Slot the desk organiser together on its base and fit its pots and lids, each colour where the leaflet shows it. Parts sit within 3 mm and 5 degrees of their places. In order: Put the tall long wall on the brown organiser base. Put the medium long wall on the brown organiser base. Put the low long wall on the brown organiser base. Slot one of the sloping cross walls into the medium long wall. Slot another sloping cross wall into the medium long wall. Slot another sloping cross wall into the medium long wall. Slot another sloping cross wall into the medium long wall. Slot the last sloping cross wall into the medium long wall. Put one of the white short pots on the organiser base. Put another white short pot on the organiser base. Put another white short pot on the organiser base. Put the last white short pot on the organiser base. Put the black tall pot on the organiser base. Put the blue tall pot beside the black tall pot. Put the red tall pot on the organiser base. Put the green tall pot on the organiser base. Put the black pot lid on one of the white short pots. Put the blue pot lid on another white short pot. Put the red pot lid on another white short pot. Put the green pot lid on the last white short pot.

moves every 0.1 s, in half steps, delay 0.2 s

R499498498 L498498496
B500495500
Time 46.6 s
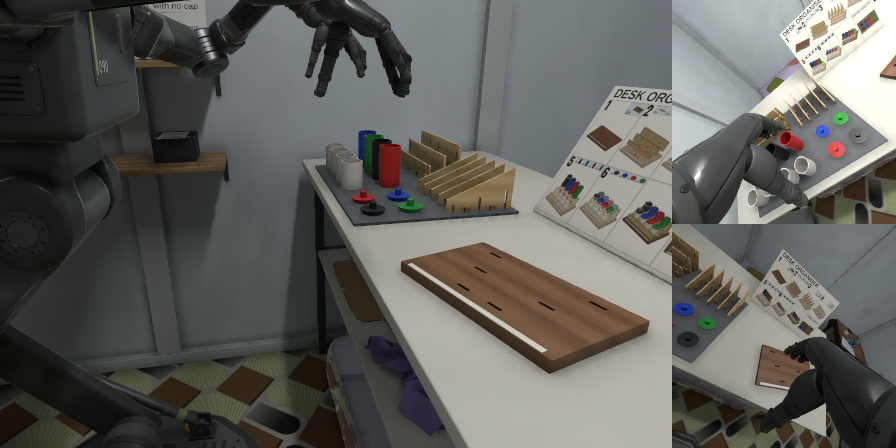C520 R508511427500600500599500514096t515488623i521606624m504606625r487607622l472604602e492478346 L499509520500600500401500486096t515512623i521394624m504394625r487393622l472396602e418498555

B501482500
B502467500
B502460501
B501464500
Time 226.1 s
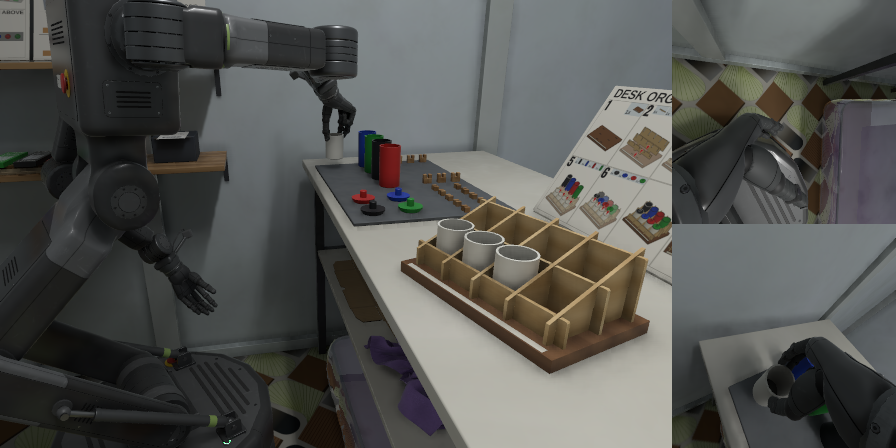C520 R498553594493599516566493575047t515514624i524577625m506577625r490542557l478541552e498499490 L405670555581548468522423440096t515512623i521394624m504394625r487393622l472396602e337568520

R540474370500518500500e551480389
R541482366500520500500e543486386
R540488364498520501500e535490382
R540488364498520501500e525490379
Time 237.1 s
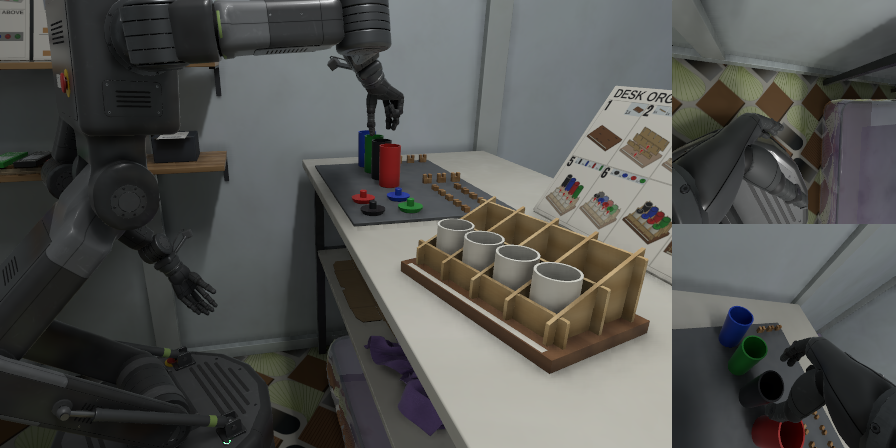C520 R529547562504600504566494575068t515505624i524588625m506588625r490540566l479539559e510487462 L405670555581548468522423440096t515512623i521394624m504394625r487393622l472396602e336568520

hold
R500500500
R500500500
hold
R499500498
R498500496
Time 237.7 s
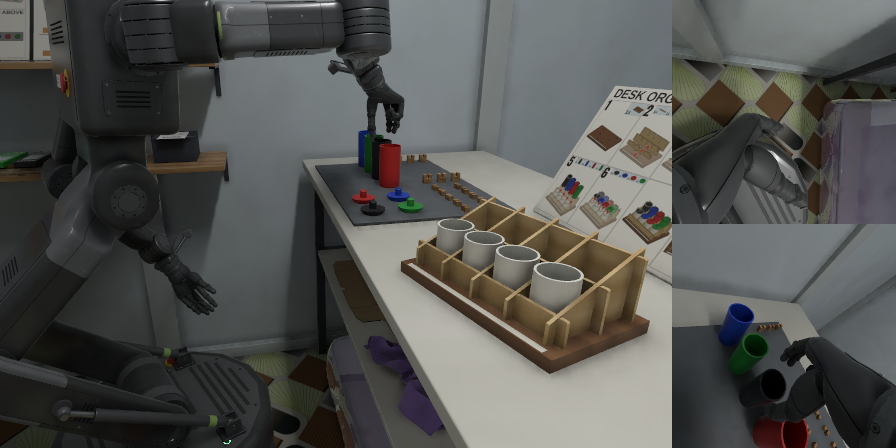C520 R530548561504600505566493575068t515505624i524588625m506588625r490540566l479539559e510489462 L405670555581548468522423440096t515512623i521394624m504394625r487393622l472396602e336568520

hold
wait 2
R500512500
R500524500
R500532500
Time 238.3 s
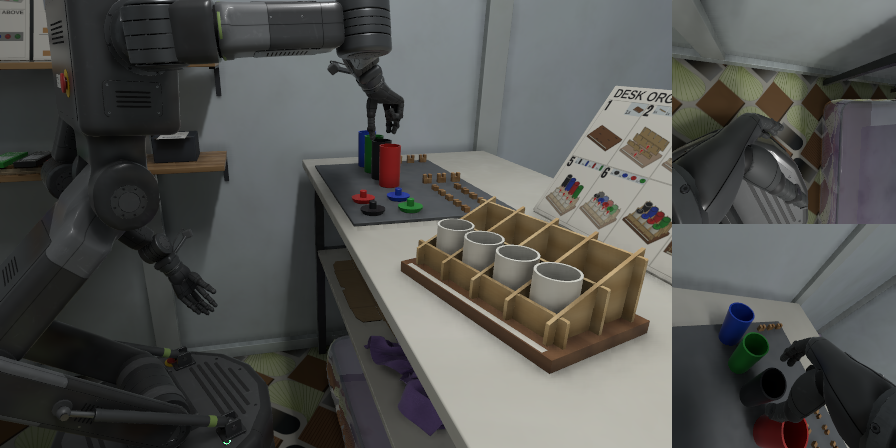C520 R530548561504600505566493575068t515505624i524588625m506588625r490540566l479539559e510489462 L405670555581548468522423440096t515512623i521394624m504394625r487393622l472396602e336568520

R501530502t500503500i500497500m500497500
R501522502t500505500i500495500m500495500
R500512500t500505500i500495500m500495500
Rt500505500i500495500m500495500
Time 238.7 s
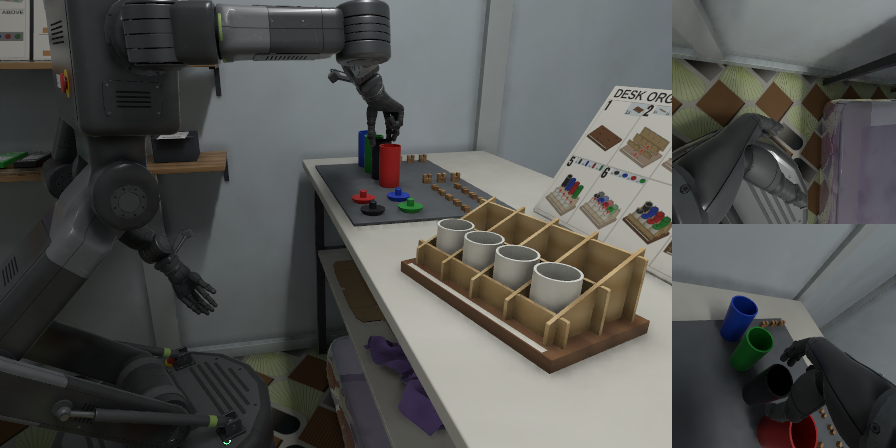C520 R530554561504600505566493575067t515506624i524588625m506588625r490540566l479539559e510492462 L405670555581548468522423440096t515512623i521394624m504394625r487393622l472396602e336568520

Rt500504500i500495500m500495500
Rt500504500i500495500m500495500
Rt500504500i500495500m500495500
Rt500504500i500495500m500495500
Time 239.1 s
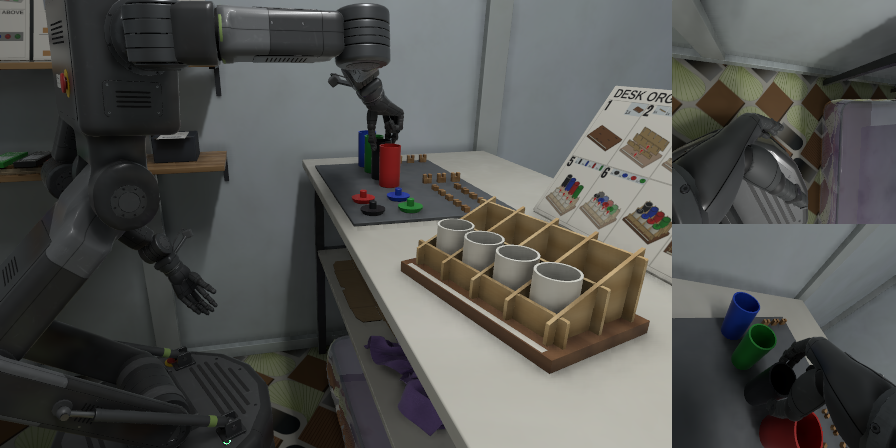C520 R530556561504600505566493575054t515512624i523581625m506581625r490540566l479539559e510493462 L405670555581548468522423440096t515512623i521394624m504394625r487393622l472396602e336568520

Rt500499500i500499500m500499500
Rt500506499i500498499m500498499
R500498500t501512499i500496500m500496499r500500497l500500498
R500488500t501516498i499494499m500494498l501500497
R500474500r500500497
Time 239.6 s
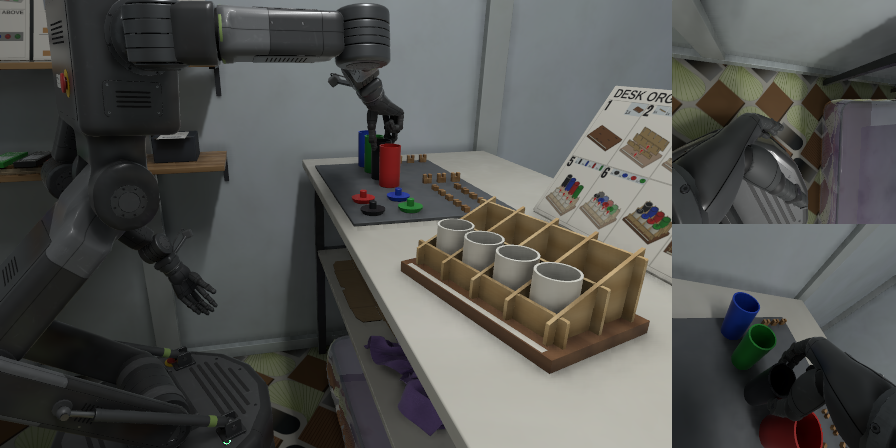C520 R530556561504600505566493575049t515513624i524578625m506577625r490540566l479539559e510493462 L405670555581548468522423440096t515512623i521394624m504394625r487393622l472396602e336568520

R498466501t501515498i499491499m500492498r500500497l501501497
R497468499r500500497e500476496
R499480498r500500497l500500498
Rr500500497l500500498
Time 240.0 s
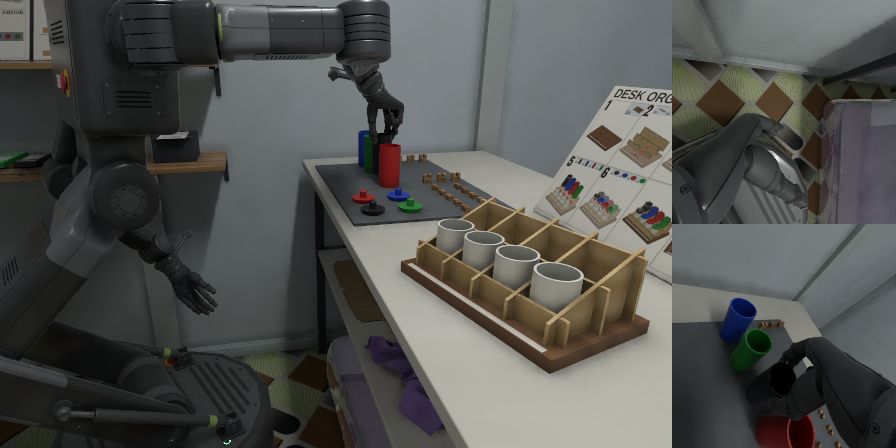C520 R530551561504600505566493575047t515515624i524577625m506577625r490540562l479540555e510491462 L405670555581548468522423440096t515512623i521394624m504394625r487393622l472396602e336568520

hold
hold
R498466501r500501498l500501498
R500430500
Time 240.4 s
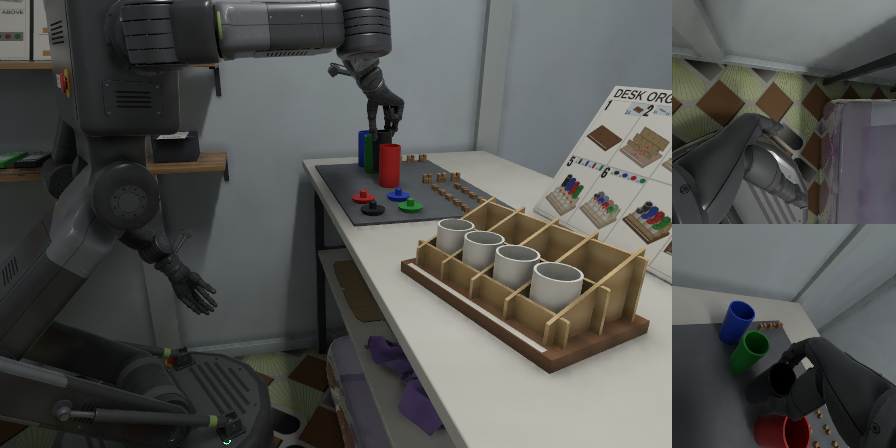C520 R530550561504600505566493575047t515515624i524577625m506577625r491540559l479540553e510489462 L405670555581548468522423440096t515512623i521394624m504394625r487393622l472396602e336568520

R501390493
R504382474500504500500r499501499l500501499e499440472
R514410433500514500500
R523454389501524502500
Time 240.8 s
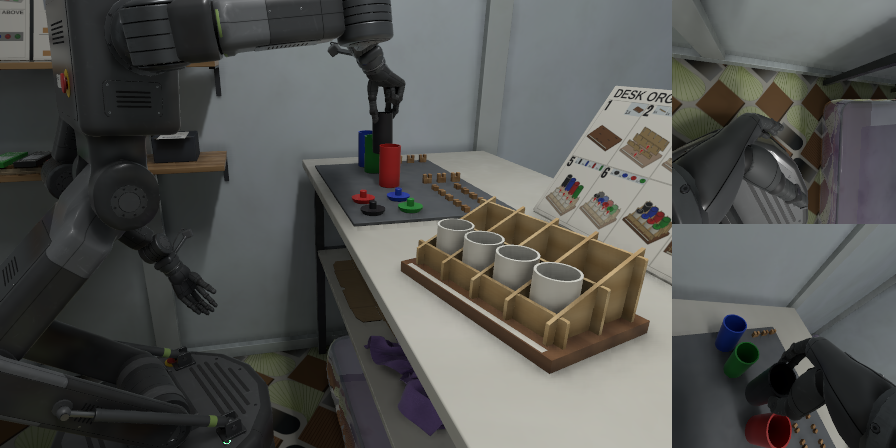C520 R530534560504600505566493575047t515515624i524577625m506577625r491541557l479541551e510484460 L405670555581548468522423440096t515512623i521394624m504394625r487393622l472396602e336568520

R528488362501528502500r500502499
R528496356501528502500e496496379
R528500356498530501500
R527500359498530501500
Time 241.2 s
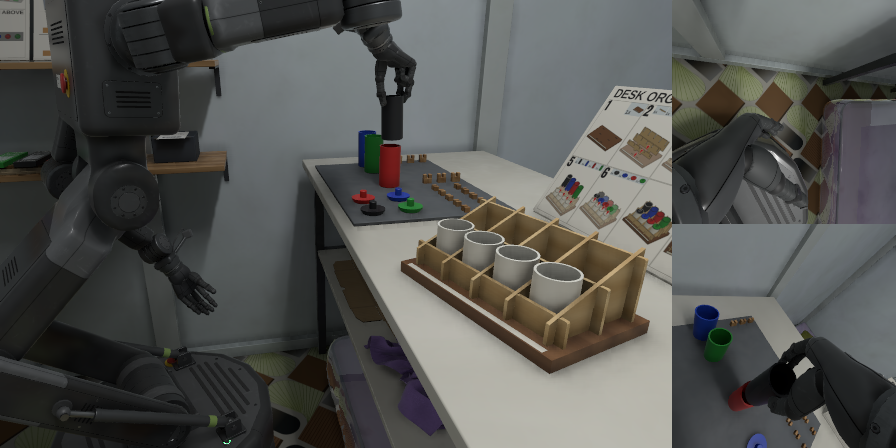C520 R534525538505600505577493563047t515515624i524577625m506577625r490542556l478542551e511478443 L406670555581548468522423440096t515512623i521394624m504394625r487393622l472396602e336568520

R527502359498530501500
R527500361501528502500
R528500358501528502500e457520390
R528500358499530503500e452520397
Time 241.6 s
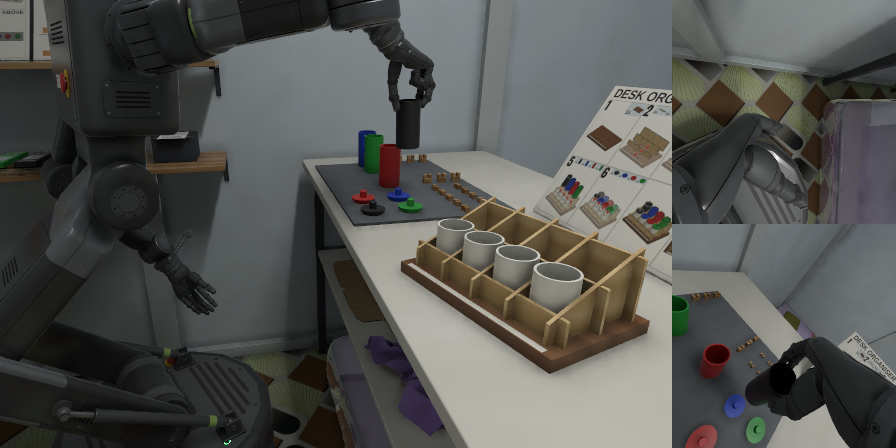C520 R540525508506600504589493546047t515515624i524577625m506577625r490543556l478542551e508480419 L405670555581548468522423440096t515512623i521394624m504394625r487393622l472396602e336568520

R529500360498530501500e445524406
R528500362498528501500e442528414
R528498362498528501500
R526498363501530502500
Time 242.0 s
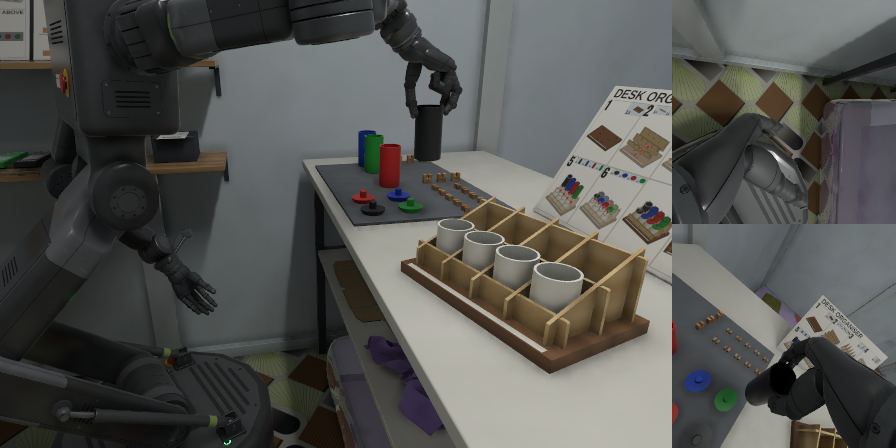C520 R546525479506600504596493526047t515515624i524577625m506577625r490543556l478542551e497484397 L405670555581548468522423440096t515512623i521394624m504394625r487393622l472396602e336568520

R526498363501530502500
R528498362498528501500
R529498364498528501500
R528500367500528500500e445526465
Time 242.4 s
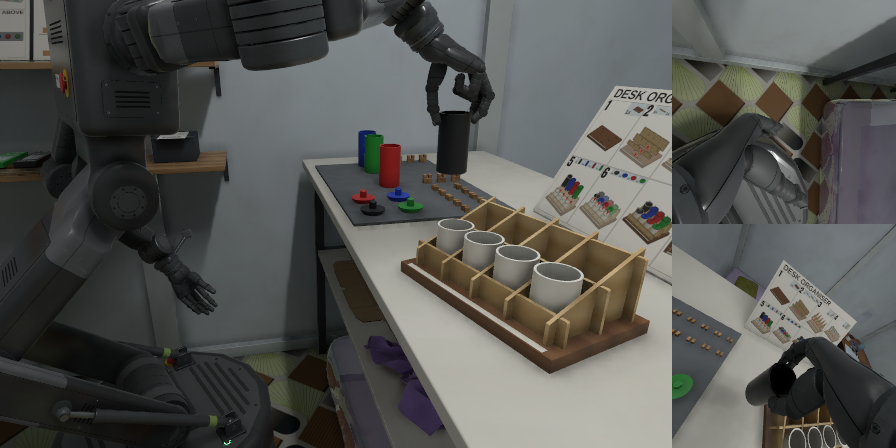C520 R551525450506600504600494506047t515515624i524577625m506577625r490543556l478542551e484490382 L405670555581548468522423440096t515512623i521394624m504394625r487393622l472396602e336568520

R524500386500524500500e455524474
R517498416498518501500e472520486
R511496456498510501500
R504498485
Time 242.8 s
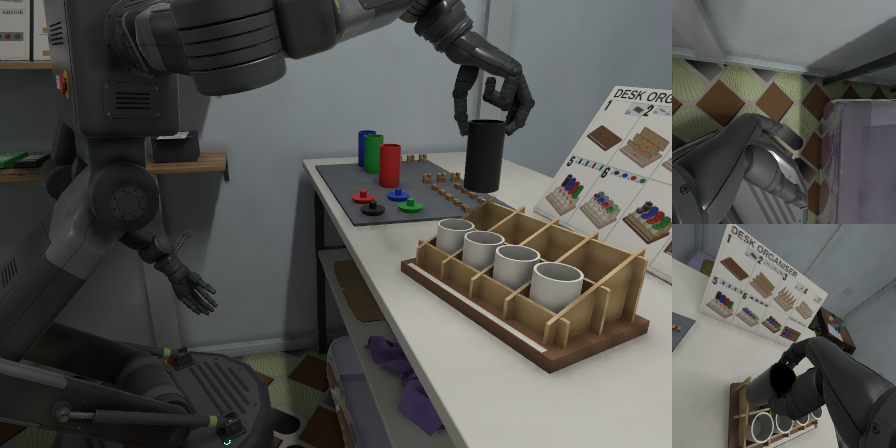C520 R557525424506600503599495488047t515515624i524577625m506577625r490543556l478542551e473495374 L405670555581548468522423440096t515512623i521394624m504394625r487393622l472396602e336568520

hold
hold
hold
hold
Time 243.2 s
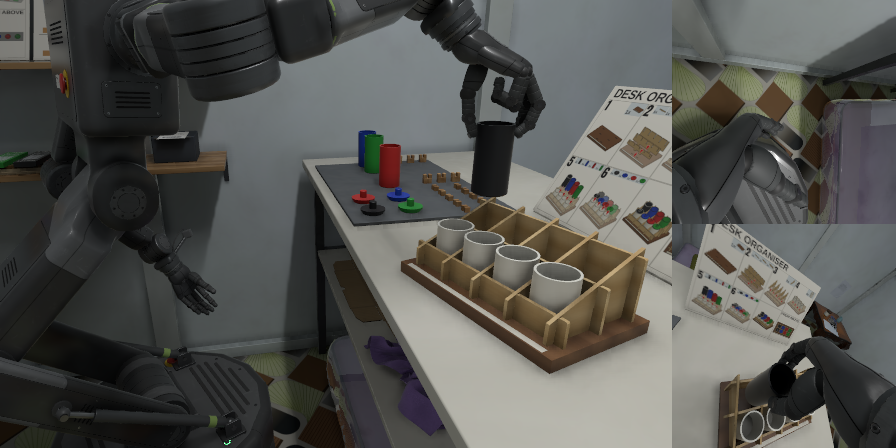C520 R557525420505600502599495485047t515515624i524577625m506577625r490543556l478542551e472497373 L405670555581548468522423440096t515512623i521394624m504394625r487393622l472396602e336568520

R501498506
R501496508
hold
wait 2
R501512502
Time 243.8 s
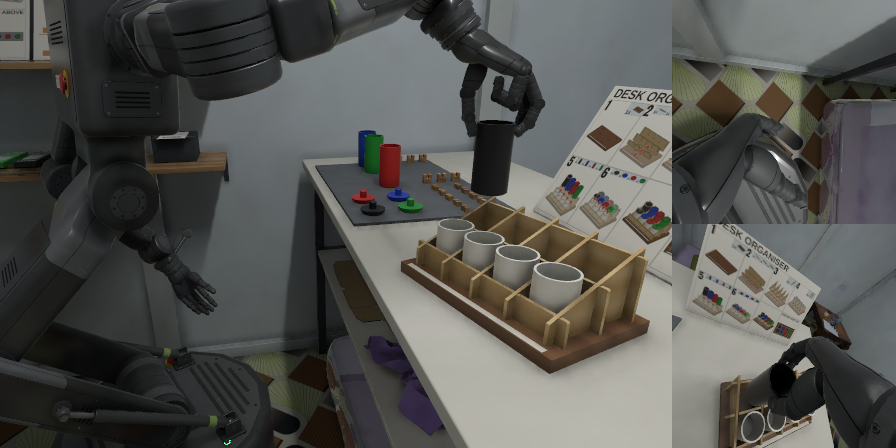C520 R557525421505600502599495485047t515515624i524577625m506577625r490543556l478542551e472496373 L405670555581548468522423440096t515512623i521394624m504394625r487393622l472396602e336568520

R501528502500502500500
R501540502
R499542503
R499540503
R499542503
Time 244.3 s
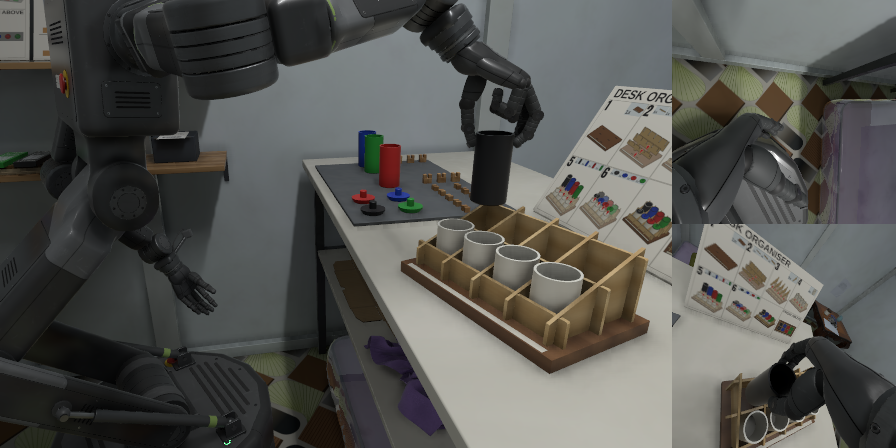C520 R558530421505600502599495484047t515515624i524577625m506577625r490543556l478542551e471497373 L405670555581548468522423440096t515512623i521394624m504394625r487393622l472396602e336568520

R501542502
R501542502
R501542502
R501542502
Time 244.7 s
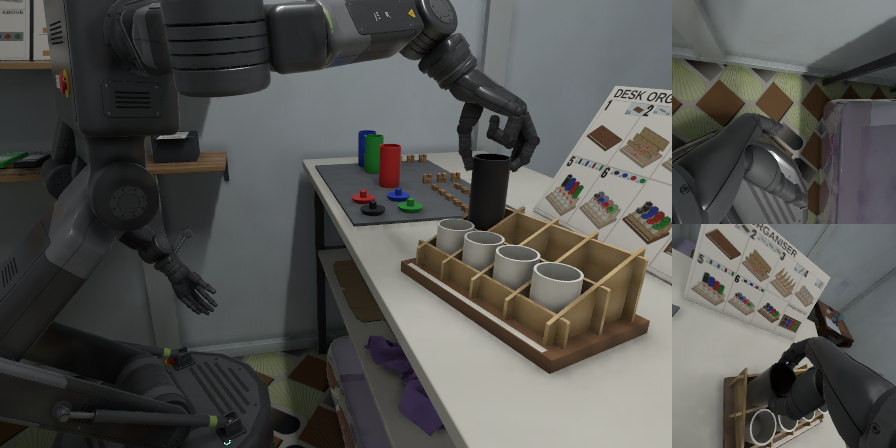C520 R557539421505600502599495485047t515515624i524577625m506577625r490543556l478542551e470497372 L405670555581548468522423440096t515512623i521394624m504394625r487393622l472396602e336568520

R502540504
R500540504
R499530503
R499520503
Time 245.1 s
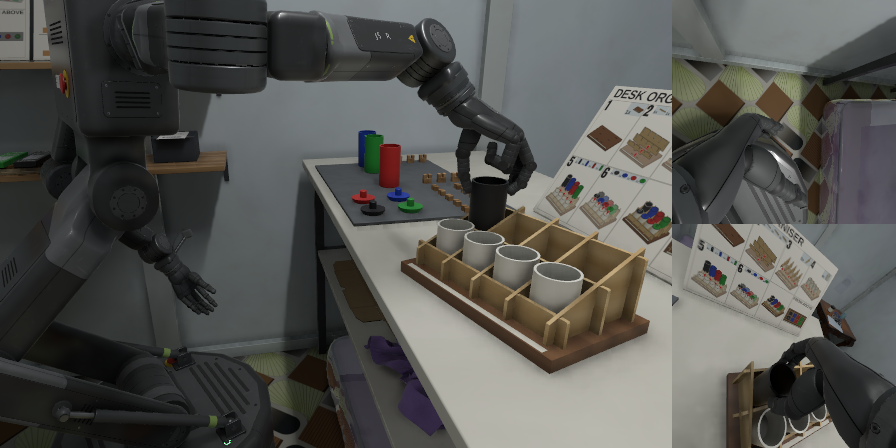C520 R558548420505600502599495484047t515515624i524577625m506577625r490543556l478542551e470496372 L405670555581548468522423440096t515512623i521394624m504394625r487393622l472396602e336568520

R501508502
hold
hold
hold
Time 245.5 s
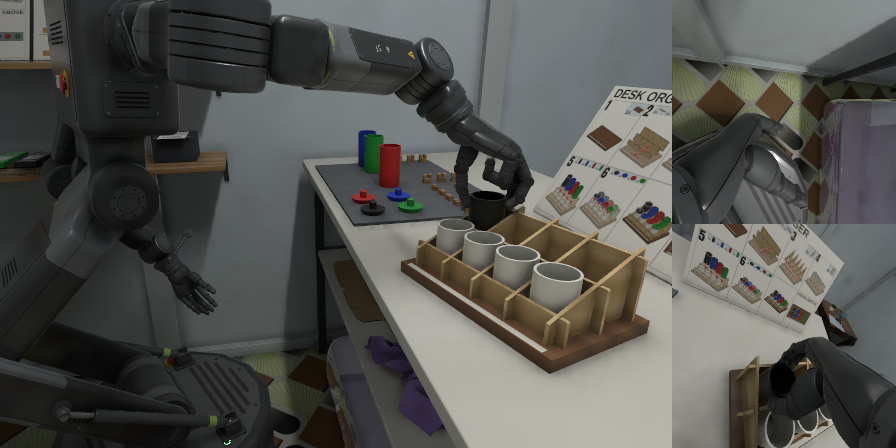C520 R558553421506600502599495484047t515515624i524577625m506577625r490543556l478542551e471496373 L405670555581548468522423440096t515512623i521394624m504394625r487393622l472396602e336568520

Rt501508499i499496499m500497499
Rt500501500i500499500m500499500
Rt500499500i500501500m500501500
Rt500499500i500502500m500502500
Rt500498500i500502500m500503500
Rt500498500i500503500m500503500
Rt500495500i500506500m500506500r500499504l500499503
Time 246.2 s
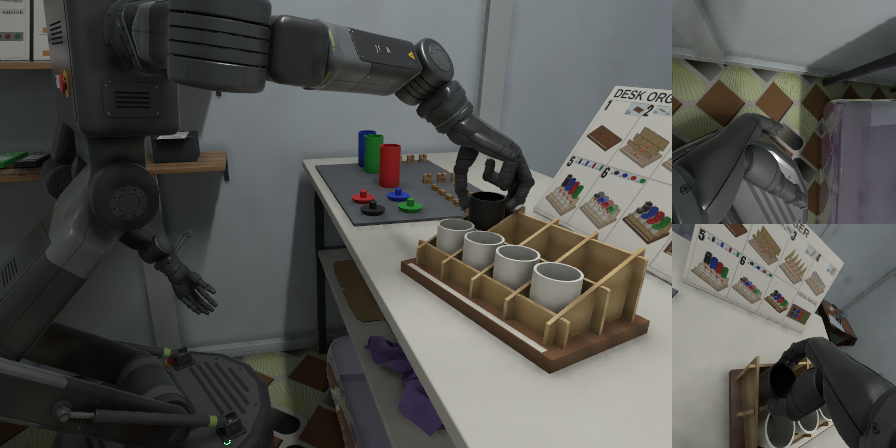C520 R558553420506600502599495484051t515512624i524579625m506578625r490543556l478542551e471496373 L405670555581548468522423440096t515512623i521394624m504394625r487393622l472396602e336568520

Rt500496500r500499503
Rt500498500r500498507l501498506
Rr500499504l500499504
Rl500500503
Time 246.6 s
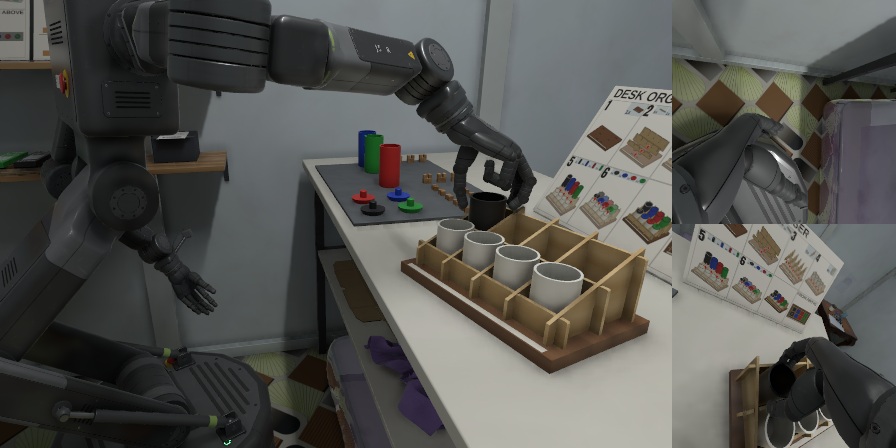C520 R558553421506600502599495484060t515509624i524584625m506584625r490542558l478541553e471496373 L405670555581548468522423440096t515512623i521394624m504394625r487393622l472396602e336568520

Rr500500502l500500502
hold
Rr500500502
Rr500500502l501500501
R500494504
R499470512500498500500l500500501
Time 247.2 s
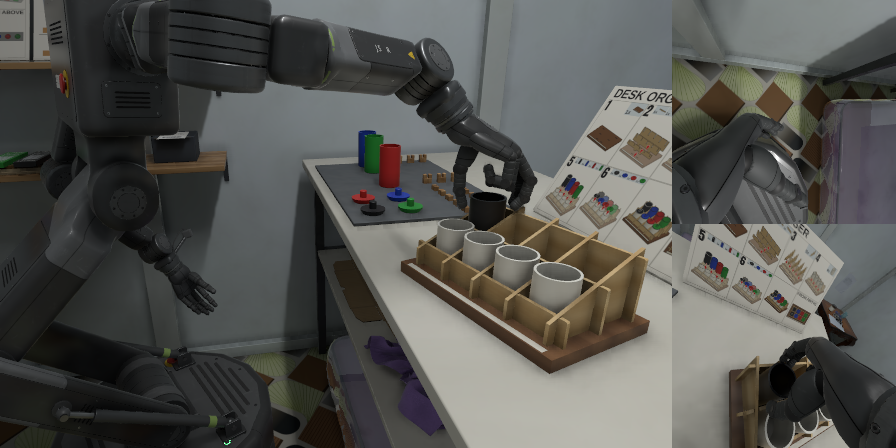C520 R558553421506600502599495484062t515508624i524585625m506585625r490541564l478539558e471496373 L405670555581548468522423440096t515512623i521394624m504394625r487393622l472396602e336568520

R495446528500496500500t500497500i500503500m500503500
R488448571499488498500m500504500
R480466616499482498500m500503500
R475484640498478501500
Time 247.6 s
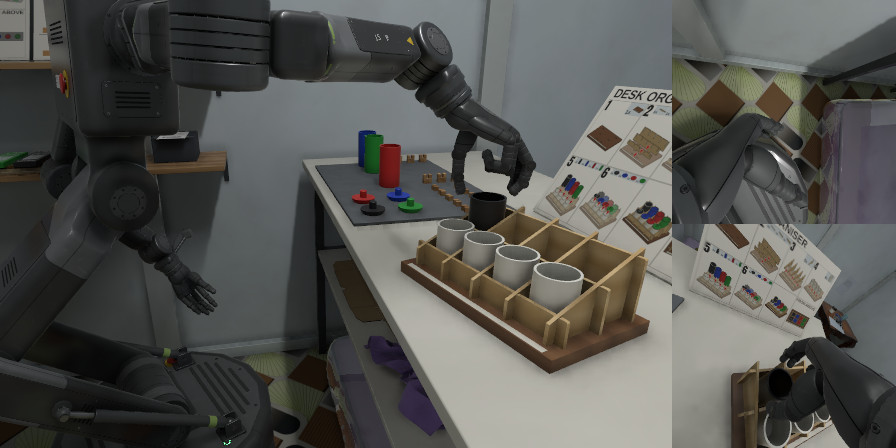C520 R557546424506600503599495486064t515507624i524587625m506586625r490541565l478539559e471496373 L405670555581548468522423440096t515512623i521394624m504394625r487393622l472396602e336568520

R473492646498478501500
R471496645500476500500
R472494644500476500500e571476565
R472494644500476500500e575470578
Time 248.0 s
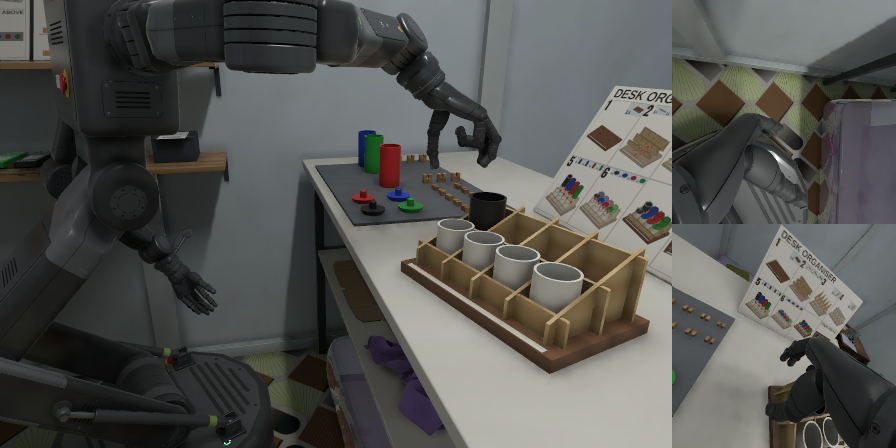C520 R552543452506600503600494502067t515506624i524588625m506588625r490541565l478539559e482492380 L405670555581548468522423440096t515512623i521394624m504394625r487393622l472396602e336568520

R474494643499478498500e570468587
R472496644499478498500e565474596
R472494642500478500500e558476605
R472496644500476500500e551480609
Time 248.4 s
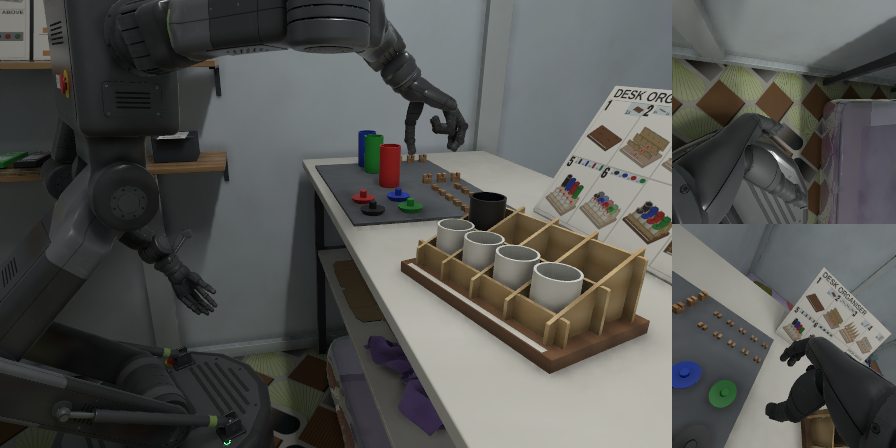C520 R546542481506600503598493518067t515506624i524588625m506588625r490541565l478539559e497487396 L405670555581548468522423440096t515512623i521394624m504394625r487393622l472396602e336568520

R471496646500476500500e544482612
R472496644500476500500e534486616
R471492645500478500500e526492622
R472494644500478500500e516492620
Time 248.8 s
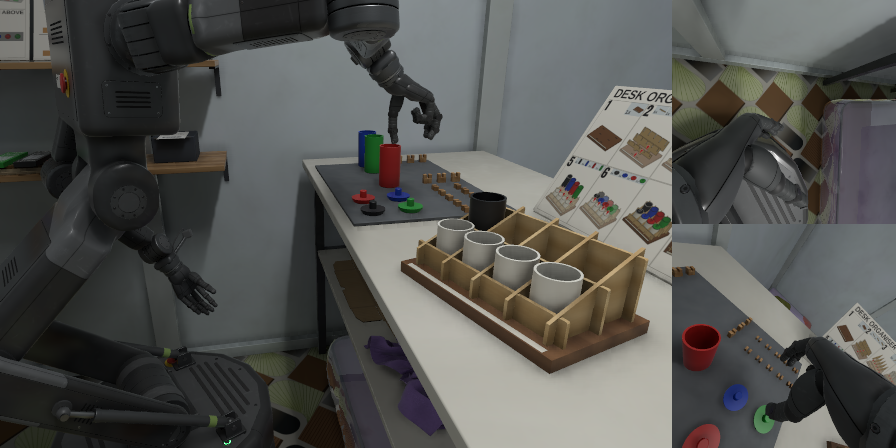C520 R540542510505600504594494534067t515506624i524588625m506588625r490541565l478539559e508482419 L405670555581548468522423440096t515512623i521394624m504394625r487393622l472396602e336568520

R472494642501478497500e507498619
R472494642501476497500e498496617
R472494642501476497500
R472494644500476500500
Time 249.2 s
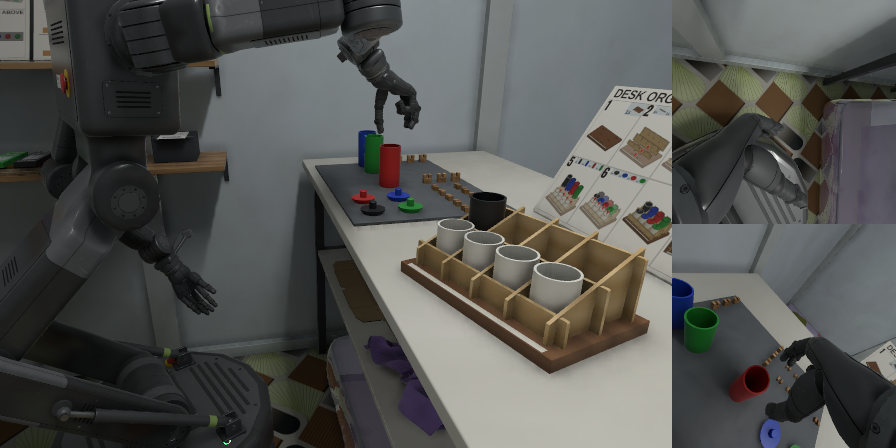C520 R534541540505600504587494549067t515506624i524588625m506588625r490541565l478539559e512481444 L405670555581548468522423440096t515512623i521394624m504394625r487393622l472396602e336568520

R473496641500478500500
R473494641502478499500e459512624
R474496639501478497500e447514620
R476496631501478497500e437520618
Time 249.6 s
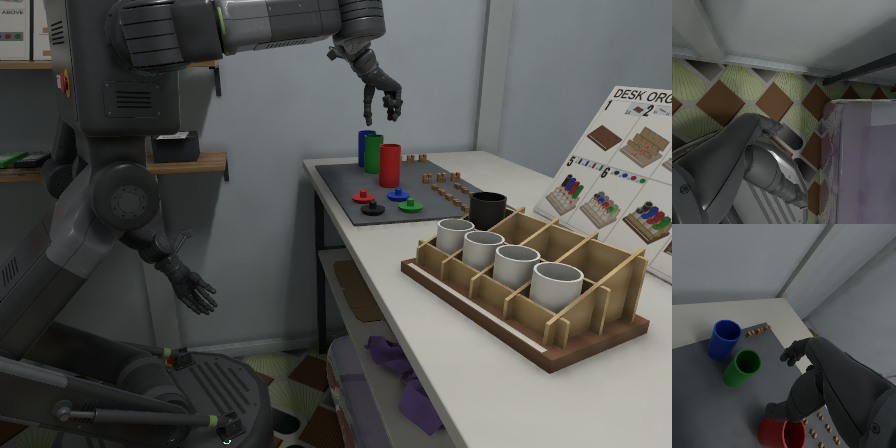C520 R528540569504600504578494563067t515506624i524588625m506588625r490541565l478539559e508483470 L405670555581548468522423440096t515512623i521394624m504394625r487393622l472396602e336568520

R479502619501480497500
R485516590503486497500e437546585
R492546552502492499500
R500552520
